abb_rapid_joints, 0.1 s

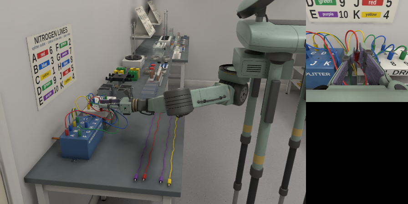R joints -56 100 113 130 11 -73 66, 827 -20 899, 100 1 -5, 1 -100 0, 12. Torso joints 595. Base. Camera 417 1201 1443, 12 -91 -38, -99 -14 1
MoveAbsJ [-56.3,100.2,113.0,129.5,11.2,-73.5,65.5], vmax, fine, tool0;
g_MoveTo 12.1;
Set_torso [594.7];
Set_base [0.0,0.0,0.0];

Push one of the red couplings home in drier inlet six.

MoveAbsJ [-54.9,99.9,112.6,128.8,10.4,-74.1,65.9], vmax, fine, tool0;
g_MoveTo 0.0;
Set_base [0.0,0.1,0.0];
